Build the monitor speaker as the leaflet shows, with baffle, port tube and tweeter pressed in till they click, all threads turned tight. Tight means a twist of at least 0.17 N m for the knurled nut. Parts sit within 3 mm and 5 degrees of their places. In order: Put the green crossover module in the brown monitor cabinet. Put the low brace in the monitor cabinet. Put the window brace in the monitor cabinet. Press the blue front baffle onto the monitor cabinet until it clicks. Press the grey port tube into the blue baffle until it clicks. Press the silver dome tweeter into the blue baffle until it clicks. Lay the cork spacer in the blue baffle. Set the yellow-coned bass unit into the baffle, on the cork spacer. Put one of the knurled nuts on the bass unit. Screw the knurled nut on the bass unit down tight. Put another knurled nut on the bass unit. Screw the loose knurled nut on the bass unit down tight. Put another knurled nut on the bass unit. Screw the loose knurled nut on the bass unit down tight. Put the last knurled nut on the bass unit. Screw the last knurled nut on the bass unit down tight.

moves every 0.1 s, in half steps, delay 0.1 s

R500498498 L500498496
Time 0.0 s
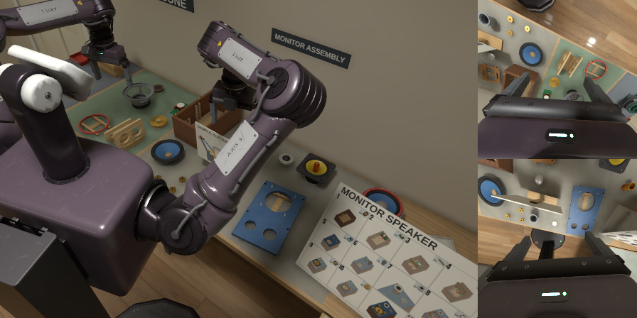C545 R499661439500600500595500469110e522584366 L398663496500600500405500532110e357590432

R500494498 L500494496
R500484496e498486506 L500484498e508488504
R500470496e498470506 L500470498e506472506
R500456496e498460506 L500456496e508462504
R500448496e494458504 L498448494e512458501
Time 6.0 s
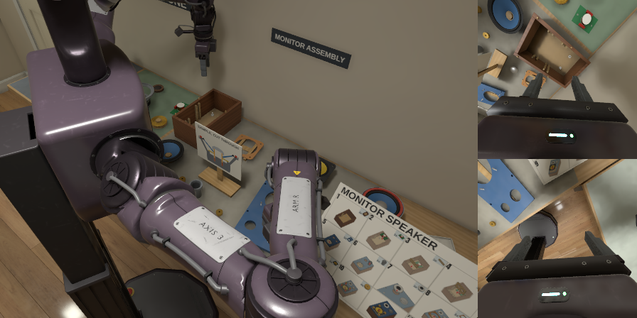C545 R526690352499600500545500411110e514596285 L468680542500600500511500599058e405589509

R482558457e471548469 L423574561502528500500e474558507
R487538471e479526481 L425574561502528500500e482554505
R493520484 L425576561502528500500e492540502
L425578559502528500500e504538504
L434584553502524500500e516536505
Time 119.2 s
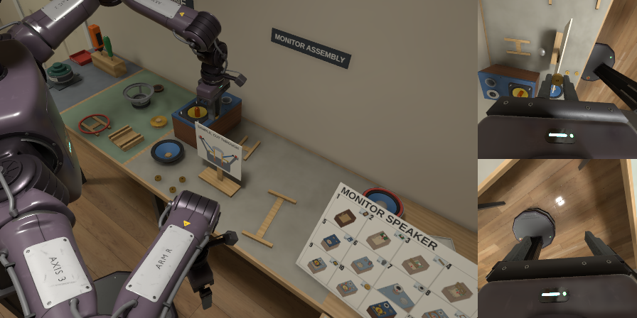C545 R478702340500600500546500411110e462609273 L483671465500600500451500413022e413580484

L485554611500494500500
L485556609502494500500
L485556609502494500500
L485556609500494498500e503558516
L485556609500496498500e507564512
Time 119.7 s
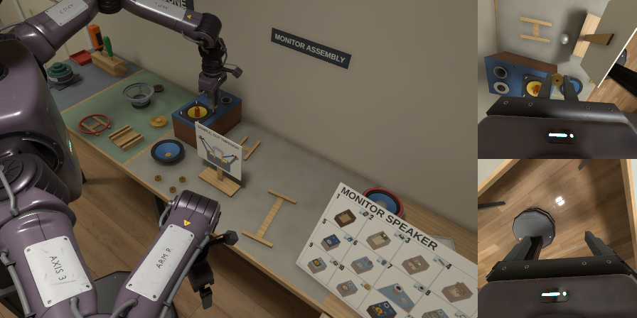C545 R478702340500600500546500411110e462609273 L480686496499600500457499410022e410589491

L483558609502494500500e518566499
L486558597502494500500e530568489
L489558577e537572476
L494552544e533562473
L495544514e523546479
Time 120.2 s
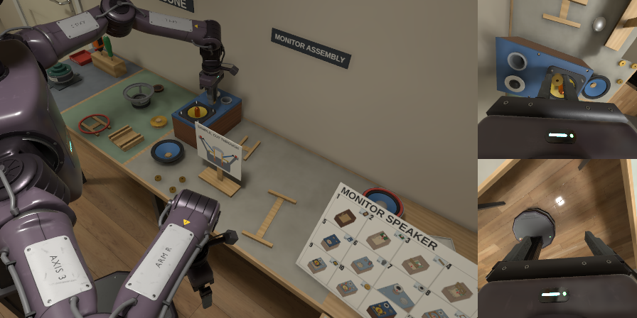C545 R478702341500600500546500411110e462609273 L477702524499600499461499408022e414607491

L496522500
L496504496500498498500
hold
L496498498
hold
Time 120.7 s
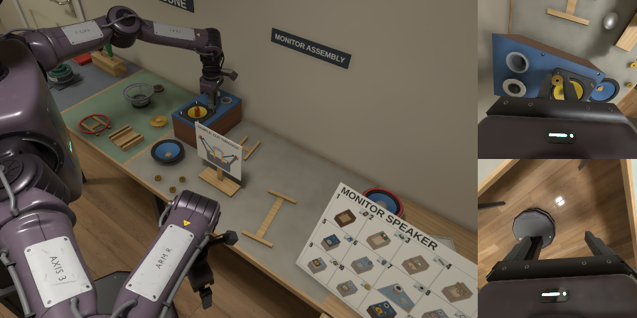C545 R478702340500600500546500411110e462609273 L477708526500600500461500408022e415612489

hold
hold
hold
L494498496
L494498494
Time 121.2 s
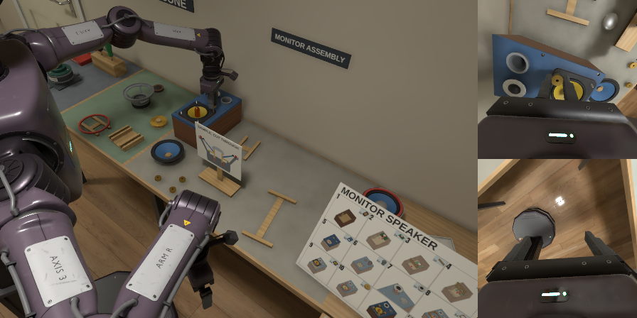C545 R478702340500600500546500411110e462609273 L477708526500600500461500408022e416612489

hold
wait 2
L496500498
L496504498
L496508498
L494510498
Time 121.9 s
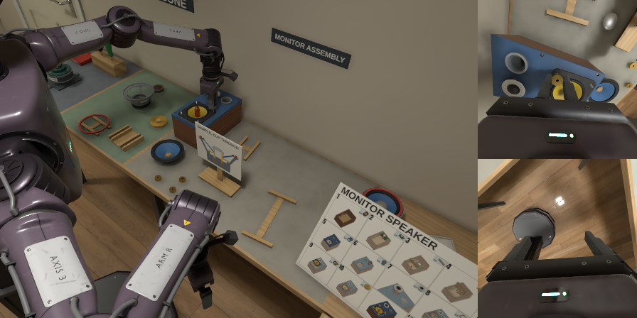C545 R478702340500600500546500411110e462609273 L477709526500600500461500408022e416613489

L494510498
L494510498
L496508498
hold
hold
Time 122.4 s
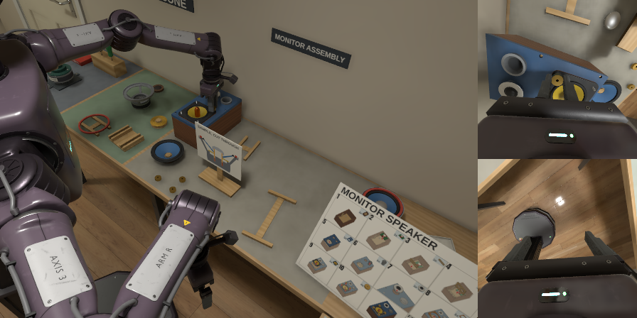C545 R478702340500600500546500411110e462609273 L477712526500600500461500408022e416615488

hold
L496500498500546500500
L496500498500592500510e508496494
L496500498500608500500
L496500498500594500500
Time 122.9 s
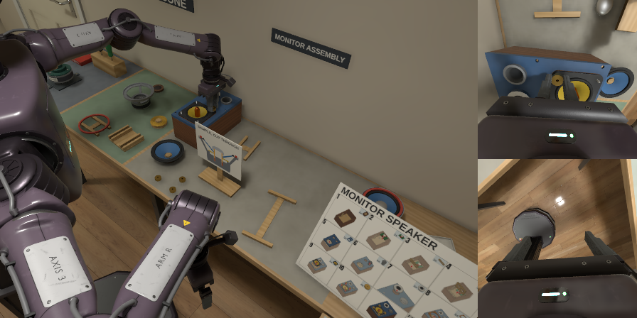C545 R478702340500600500546500411110e462609273 L477712526500600500433500426022e416614488

L496500498500514500500
L496500498500428500500
L496498500502388500500
L494496500500382500500
L494498498500384500500
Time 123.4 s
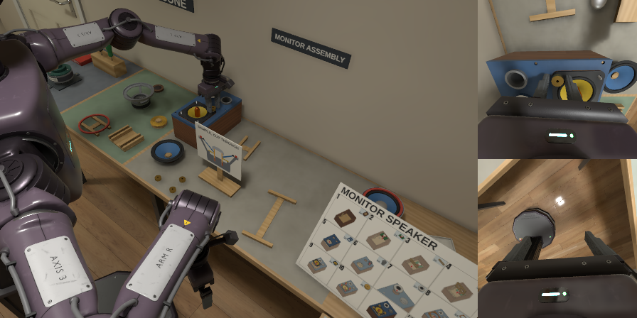C545 R478702340500600500546500411110e462609273 L477712526500600500441500420032e417614488

L494498498500384500500
L494498496500384500500
L494500496500382500500
L494500496500384500500e513516481
L494498496500384500500e508504492
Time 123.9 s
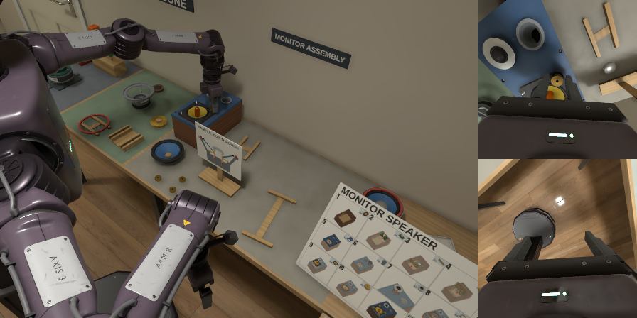C545 R478702340500600500546500411110e462609273 L477712526500600500547500412032e419620485

L494496496500384500500e506500494
L492496498500382500500e506502494
L494498496500382500500e506504492
L494498496500384500500e506504494
L494498496502384500500e506504494
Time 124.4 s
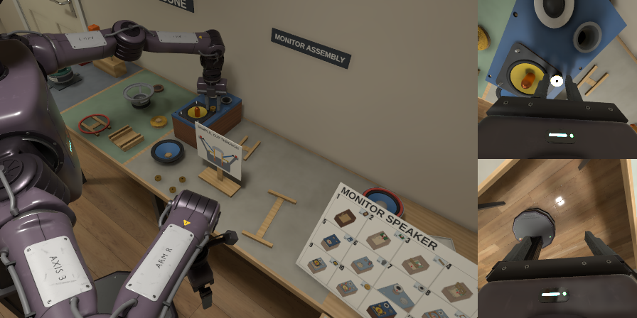C545 R478702340500600500546500411110e462609273 L477712526500600500600500504032e419620485

L494496496502384500500e506504494
L492498494500384500500e506504496
L492498494500382500500e506504494
L492498496500382500500e506502494
L494498496500384500500e506500492
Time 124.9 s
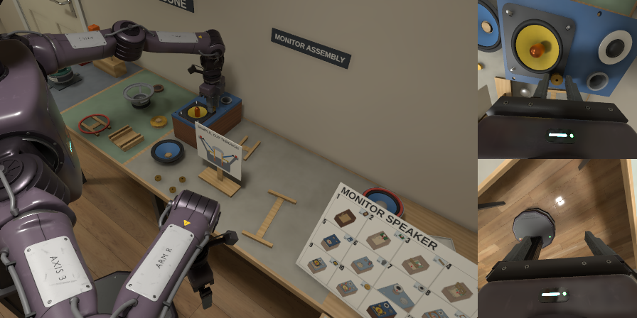C545 R478702340500600500546500411110e462609273 L477712526500600500541500591032e419621485

L494498496500384500500e508502492
L494496496500382498500e506508496
L492498496500382498500e506508496
L492500496500382500481e508504492
L494498496500384500500e508504492
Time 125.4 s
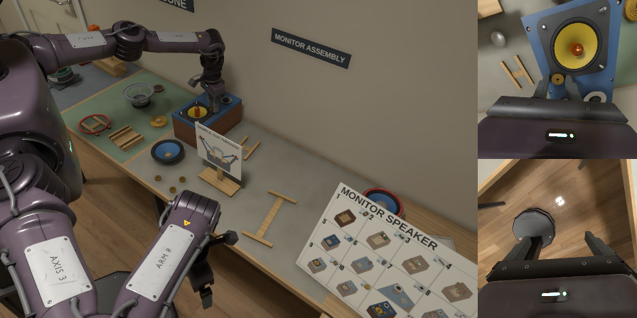C545 R478702340500600500546500411110e462608273 L477712526500600500435500576032e419621485

L494496496500400500500
L492498496500482500500e504502496
L494500496500570500500e492486508
L496498496500610500500
L494498496500618500500
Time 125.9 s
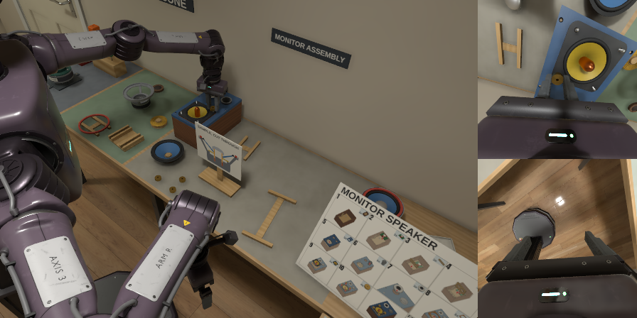C545 R478702340500600500546500411110e462609273 L477712526500600500411500547022e418620485

L494498496500618500500
L494498496500618500500
L494498496500618500500e506498498
L494498498500616500500
L494498498498616500500e510508490
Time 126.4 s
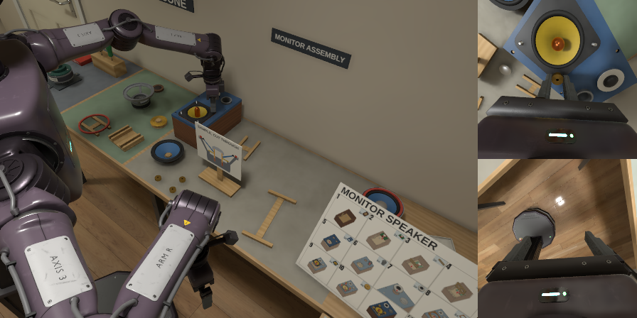C545 R478702340500600500546500411110e462609273 L477712526500600500505500600022e416614488

L494498498500616500500e508512492
L494498498500616500500e508510492
L494498500500616500500e510508494
L494498500500616500500e508506492
L494498500500618500500e510504494
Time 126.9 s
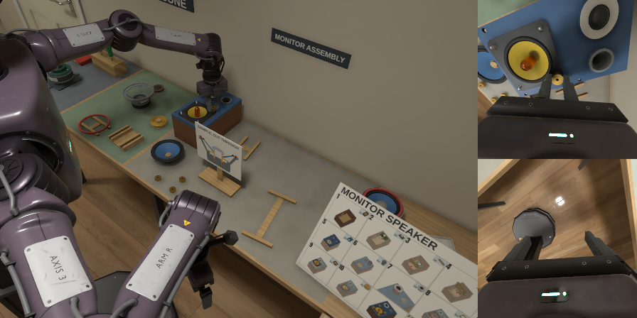C545 R478702340500600500546500411110e462609273 L477712526500600500592500540022e416615488

L496498500500618500500e510506492
L496498500500616500500e508508490
L496498500500616500500e508506492
L496498500500618500500e508506492
L498498500500618500500e510506490
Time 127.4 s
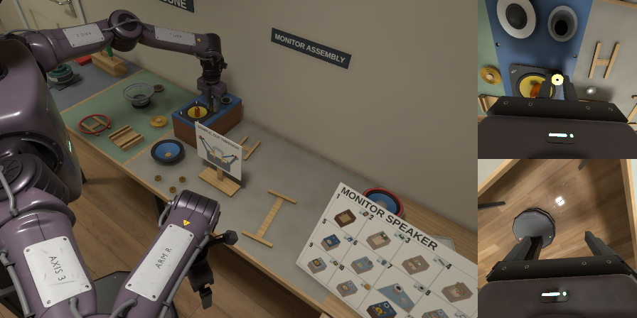C545 R478702340500600500546500411110e462609273 L477712526500600500576500435022e416615488

L498498500500618500500e510508490
L498498500500618500500e510506492
L498498498500616500500e506504492
L498498498500616498500e504506496
L498498498500616500510
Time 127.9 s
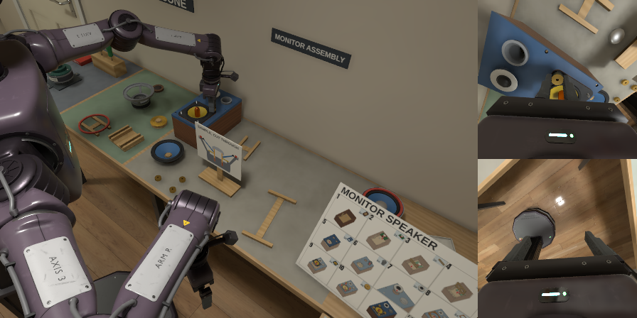C545 R478702340500600500546500411110e462609273 L476712526499600500475500403022e417614488

L498498496500618500500
L498498496498610500500
L498498496498568500500
hold
hold
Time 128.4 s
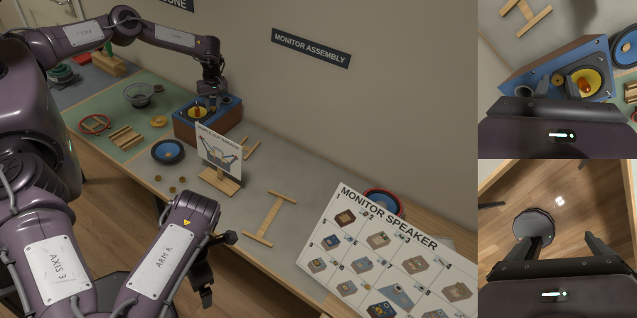C545 R478702340500600500546500411110e462608273 L477712526499600500406500465032e417611488

L496498498500500500500
hold
hold
L496500498500452498500
L496500498500402498500
L494498500500386500500
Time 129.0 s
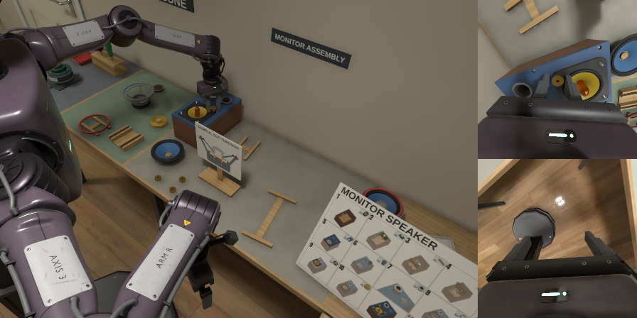C545 R478702340500600500546500411110e462608273 L477712526500600500417500444032e417611488

L494498500500386500500
L494500498500386500500
L494498498500386500500
L494498498500386500500
L494498496500386500500
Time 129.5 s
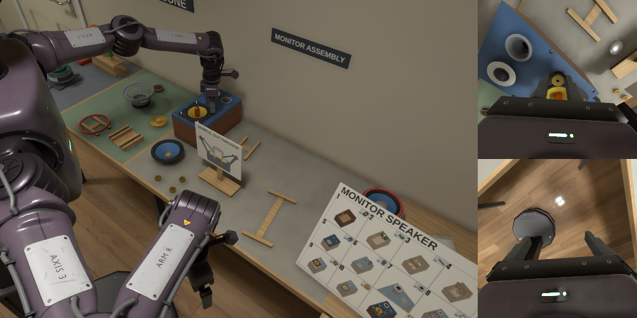C545 R478702340500600500546500411110e462608273 L477712526500600500512500401032e417618487

L494498496500386500500e511516485
L494498496500388500500e508506492
L494498496500388500500e506502494
L494496496500386500500e506502494
L492498496500386500500e504506494
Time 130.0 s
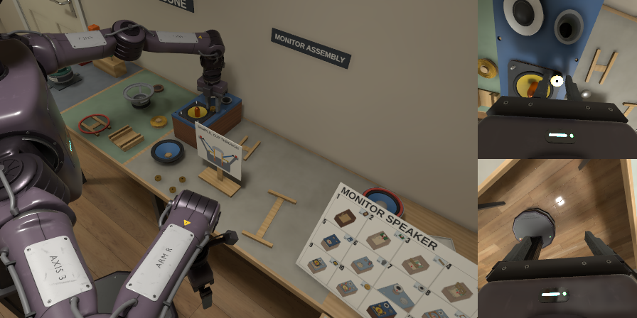C545 R478702340500600500546500411110e462609273 L477712526500600500594500465032e419620485

L494498496500386500500e506504494
L494498496500386500500e508504492
L494496496500386500500e508504492
L492498496500386500500e504504494
L494498494500386500500e506502494
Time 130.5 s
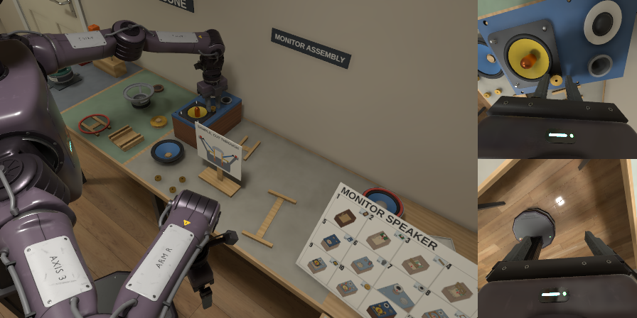C545 R478702340500600500546500411110e462609273 L477712526500600500574500567032e419621485

L494498496500386500500e508502492
L494498496500386500500e508504492
L492498496500386500500e504506494
L494498496500386500500e506502494
L492498496500386500500e504504492
